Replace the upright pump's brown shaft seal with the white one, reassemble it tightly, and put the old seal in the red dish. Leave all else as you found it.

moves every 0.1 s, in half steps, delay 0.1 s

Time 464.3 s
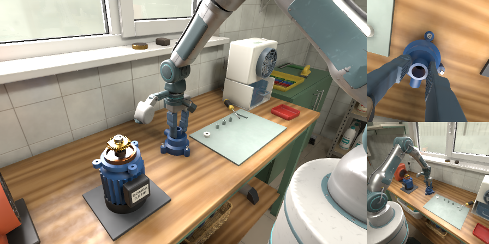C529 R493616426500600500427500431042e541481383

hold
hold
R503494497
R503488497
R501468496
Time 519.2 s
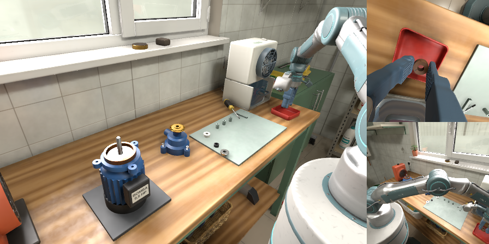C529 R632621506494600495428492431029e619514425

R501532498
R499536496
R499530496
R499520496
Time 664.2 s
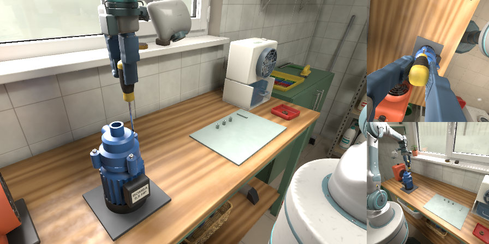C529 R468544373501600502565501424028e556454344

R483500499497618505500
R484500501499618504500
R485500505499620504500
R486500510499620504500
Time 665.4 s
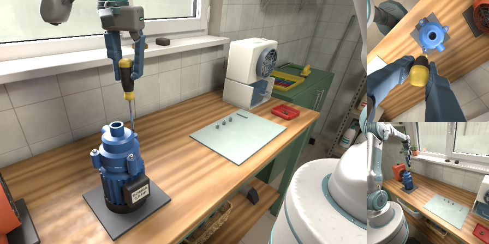C529 R462544380501600499405501532028e550458348

R518500511502620501500
R519500507502618501500
R519500501502618501500
R516500497504612501500
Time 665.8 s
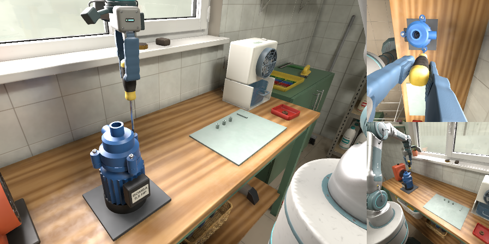C529 R466544381500600499462501593028e552457349

R510500497502572499500
R504500499502528499500
hold
hold
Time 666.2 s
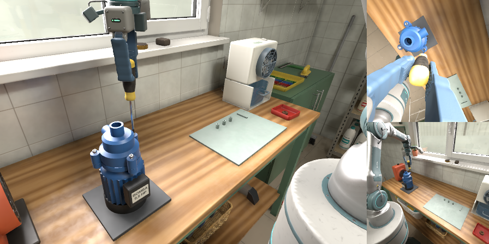C529 R467544381501600499505501600028e553456348

R502492499503490503500
R498486501502474501500
R490486501501436502500
R483492499500400500500
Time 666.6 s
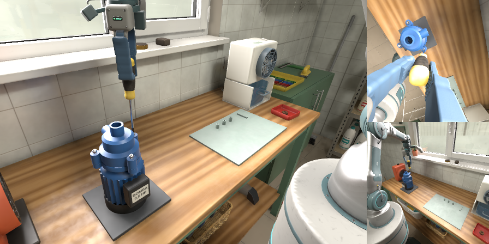C529 R466543381501600500492500600028e553456348

R483496492500380500500
R486496487500378500500
R491496484501378502500
R492496481500378500500
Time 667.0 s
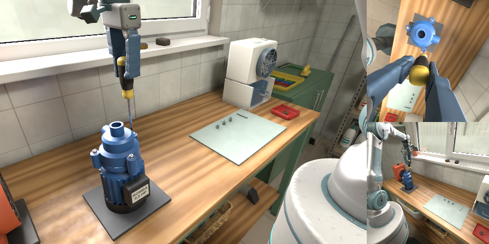C529 R462543379500600501413500550028e550458348

R498496480500378500500
R502496479498378499500
R506496479498376499500
R511496480499376498500
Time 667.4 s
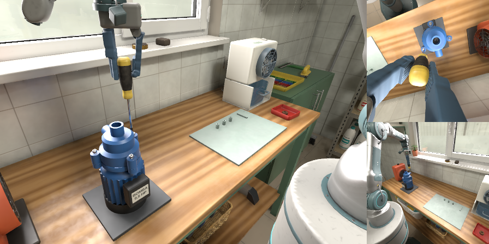C529 R462542376500600500403500475028e550457347

R515496481500378500500
R518498484499378498500
R520496490499376498500
R521498494499376498500
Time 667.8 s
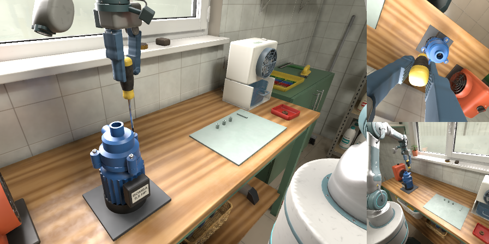C529 R464543373500600500459500409028e553456345

R524496497499378498500
R525498501501378498500
R523496506501378498500
R519496509501376498500
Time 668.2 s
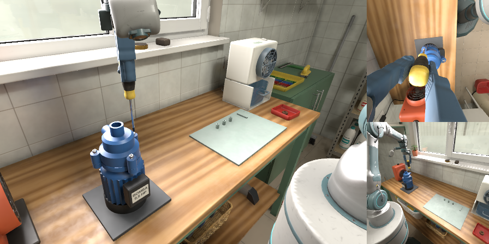C529 R469543373500600500555500417028e557454344

R515496514501376498500
R513498515502378499500
R508498514502388499500
R503498510502404499500
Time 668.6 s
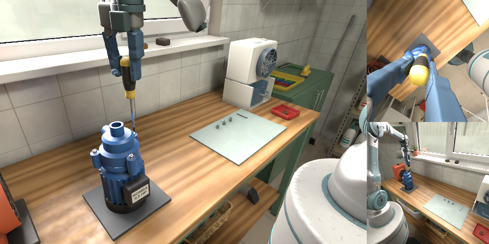C529 R471543376500600500598500480028e558453345

R501498504502442499500
hold
hold
R504496499500498500500
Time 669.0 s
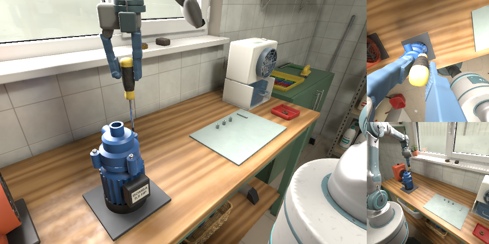C529 R470543377500600500599500514028e557454345

hold
hold
R503504497
R503508495501502502500
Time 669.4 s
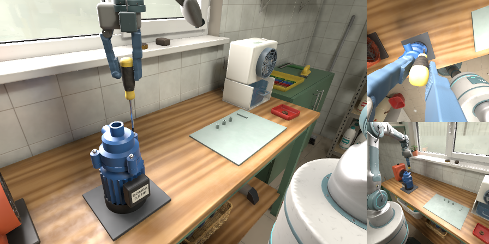C529 R470543377501600500599499515028e557454345

R502506493501516502500
R502502493500538500500
R499500488500572500500
R497500482499600502500
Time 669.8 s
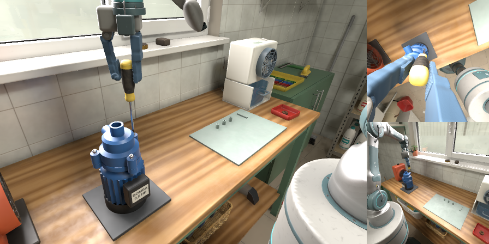C529 R470544376500600500600500497028e557454345

R492500481499616502500
R489500484499620502500
R485500490497620503500
R484500494497618503500
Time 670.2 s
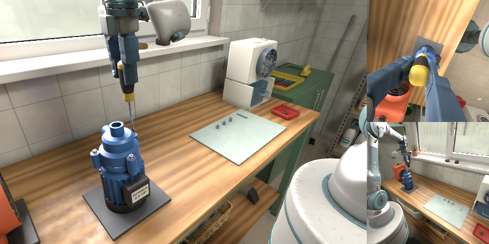C529 R468544373501600501565500424028e556454344

R483500499497618505500
R484500501499620504500
R485500506501620504500
R486500510501620504500
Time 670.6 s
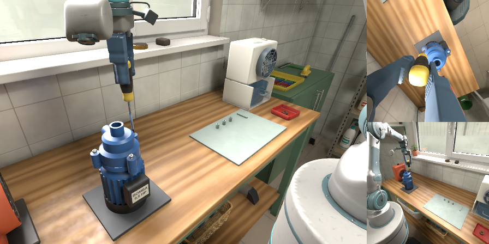C529 R464544373502600500484501401028e552456345

R489500514502620506500
R492500517502618506500
R497500518501618504500
R499500519501620504500
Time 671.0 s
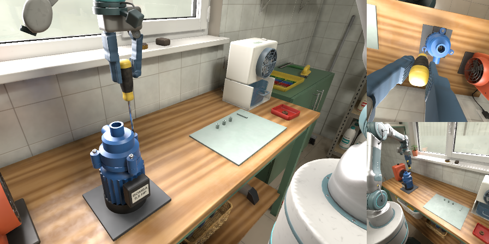C529 R462544376501600500415501448028e550458346

R506500519501620504500
R509500518503620503500
R513500515503620503500
R514500513502620501500
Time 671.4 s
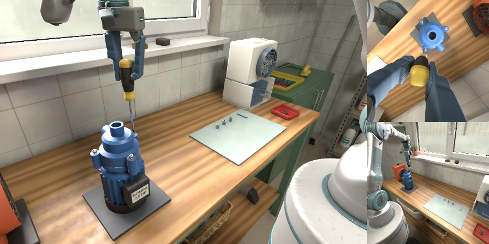C529 R463544380501600499405501532028e550458348

R517500509502618501500
R521500506502618501500
R519500501502620501500
R516500497502612501500
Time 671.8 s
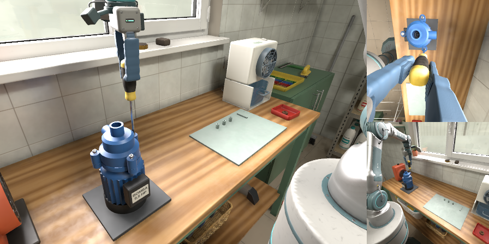C529 R466544381500600499462501593028e552457349

R509500495502572501500
R503500497502528501500
hold
hold
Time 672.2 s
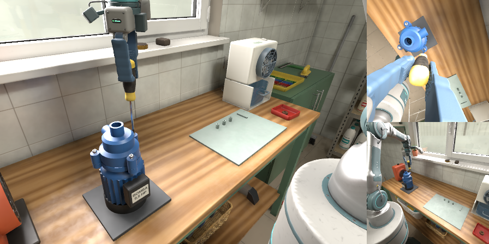C529 R467544381501600500505500600028e553456348

R502492499501490502500
R498486501501474502500
R490486501501436502500
R485492498502400499500
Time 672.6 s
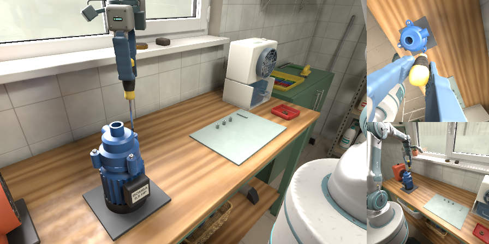C529 R466543381500600500491500600028e553456348

R483496492502382499500
R484496488500378500500
R489496484498378501500
R495496483498378501500
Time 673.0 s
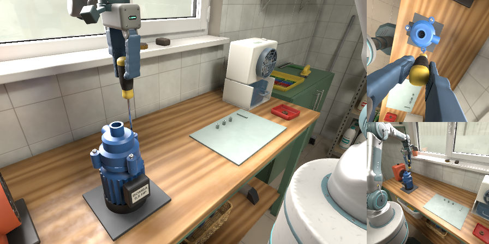C529 R462543379501600500413500550028e550458348

R498496480500378500500
R501496477500376500500
R506496477500376500500
R511496480498378499500
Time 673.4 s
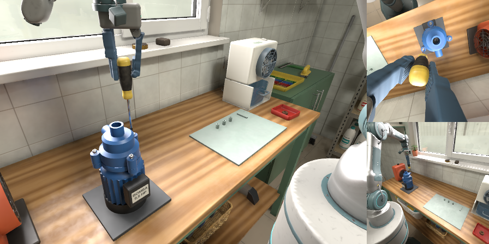C529 R461543375500600501407500463028e551457346

R516498483499378498500
R517498487499378498500
R520496490499378498500
R522496491499376498500
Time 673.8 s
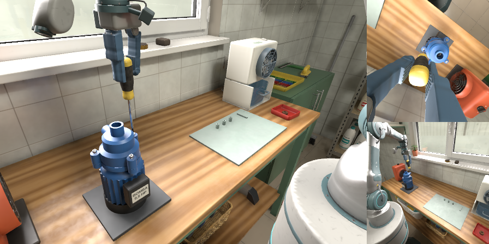C529 R464543373500600500459500409028e553456345

R524496497499376498500
R523498501501378498500
R521496506501378498500
R519498509501376498500
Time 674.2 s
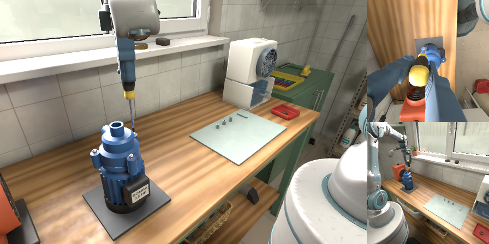C529 R468543373500600500546500411028e556454344

R517496514502376499500
R515496514502378499500
R508498512502388499500
R503500510502404499500
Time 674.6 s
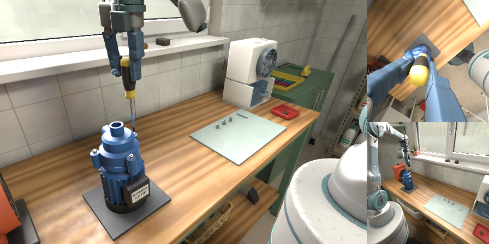C529 R471543376500600500598500480028e558453345

R500500506502442499500
R502498501
hold
R503496497500500500500
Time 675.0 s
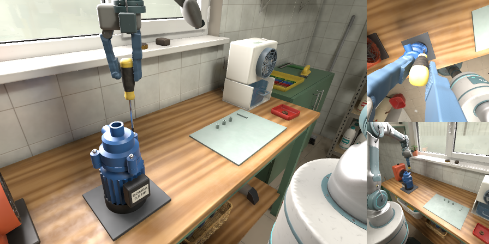C529 R470543377500600500599500514028e557454345

R504496499500498500500
hold
hold
R503502497
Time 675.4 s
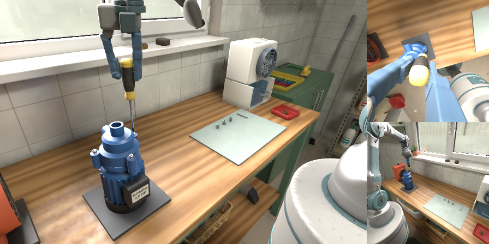C529 R470543377500600500599500515028e557454345

R503508495500502500500
R502506493500516500500
R502502493501536502500
R500500487501572502500
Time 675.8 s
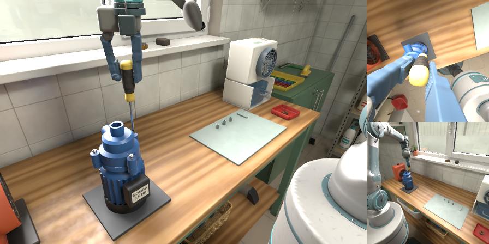C529 R470544376500600500600500508028e557454345

R497500482499602502500
R491500482498616501500
R487500485499618502500
R485500490497620503500
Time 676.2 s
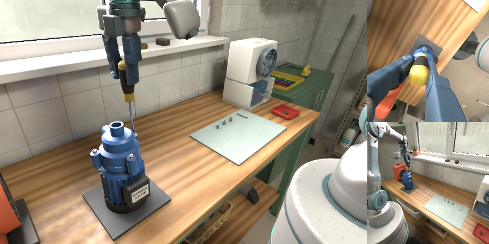C529 R469544373501600501580500440028e556454344

R484500494497620505500
R483500499497618505500
R484500501499618504500
R485500505499618504500
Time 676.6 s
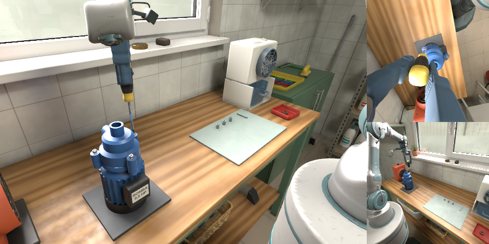C529 R465544373502600500506500400028e553456345

R486500508501620504500
R489500514502620506500
R492500517502618506500
R497500518502618506500
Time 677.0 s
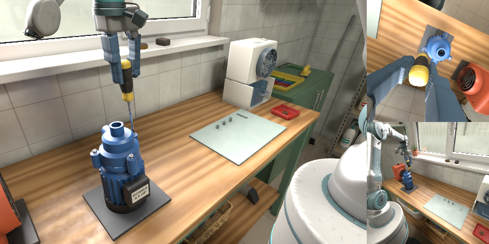C529 R462544375502600500427501431028e550458346

R499500519501620504500
R504500520501620504500
R509500518501618504500
R513500515503618503500
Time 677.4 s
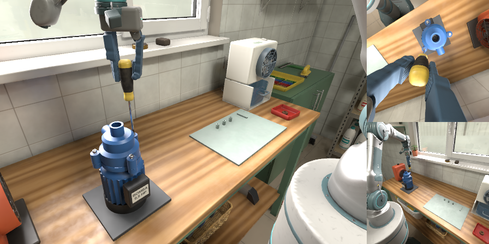C529 R462544379501600499401501511028e549459348

R516500512503620503500
R517500509502620501500
R519500507502620501500
R519500501502620501500
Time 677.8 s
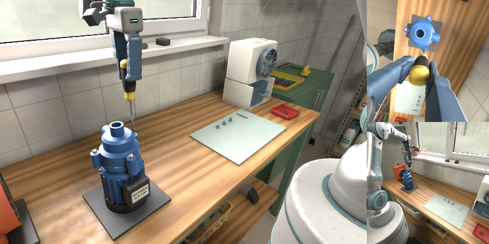C529 R465544381500600499443501582028e551458349

R516500497502612501500
R509500495502570501500
R503500497502526501500
hold
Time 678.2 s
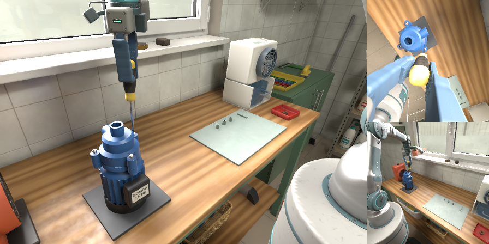C529 R467544381501600500504500600028e553456348

R502500499501500502500
R502498499
R500492500501492502500
R498486501501476502500
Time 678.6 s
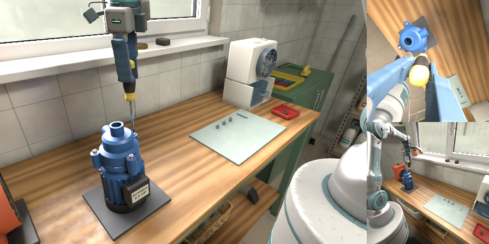C529 R467544381501600500504500600028e553456348

R489486499501436502500
R485490498501398502500
R483496492502380499500
R485498490500378500500
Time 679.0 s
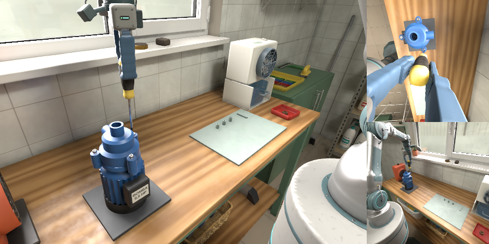C529 R464543381500600500452500588028e552457348

R489496484500378500500
R495496483500378500500
R498496480500378500500
R502496479498378501500
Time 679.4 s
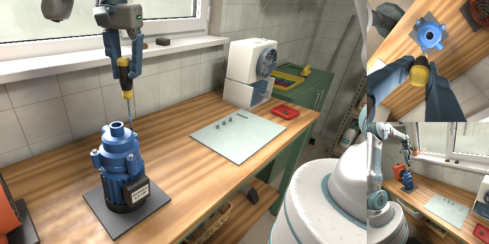C529 R462543378500600501402500519028e550458347

R506496479498378501500
R511496480499378498500
R515496481499376498500
R516498485499376498500
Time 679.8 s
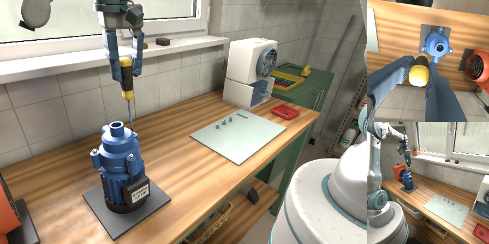C529 R462543374500600500424500435028e551457346

R520498490499378498500
R523496493499378498500
R524496497499376498500
R523498501502376499500
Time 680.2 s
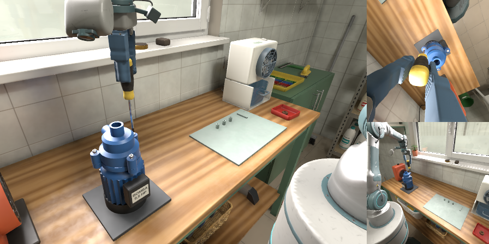C529 R466543372500600500503500400028e554455344

R521496506502378499500
R519496509501378498500
R517496514501376498500
R513498515502378499500
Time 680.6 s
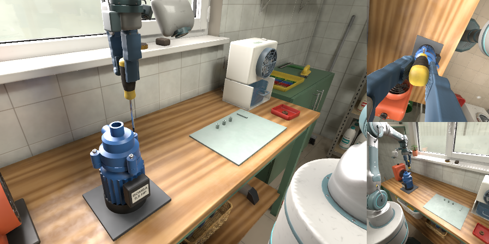C529 R470543374500600499580500440028e557454344

R508498512502388499500
R503500510502404499500
R501500504502442499500
R502498501502478499500
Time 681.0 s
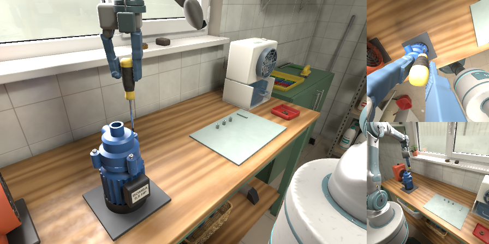C529 R470543377500600499599500511028e557454345

hold
hold
R503502495
R502508493501502502500
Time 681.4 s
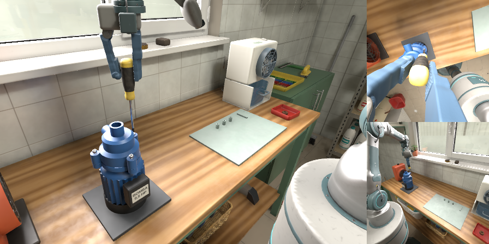C529 R470543377500600500599500515028e557454345

R502506493501516502500
R503502495501534502500
R500500492498556501500
R499500488498574501500
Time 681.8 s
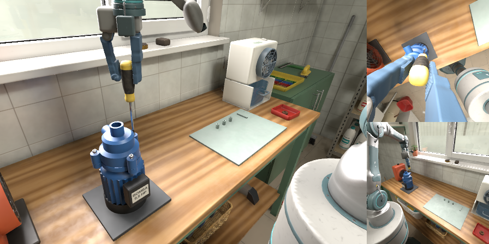C529 R470544376500600500600500498028e557454345

R496500487501584502500
R494500487499586502500
R493500490499586502500
R491500492497582503500
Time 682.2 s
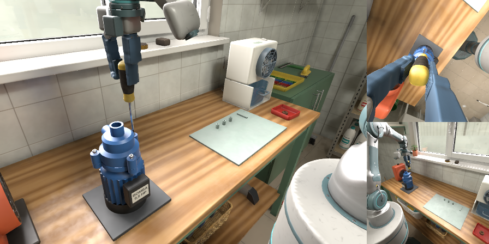C529 R469544373501600501581500442028e556454344

R494500495499566502500
R497500497499550502500
R498500499499540502500
R498500499499538502500
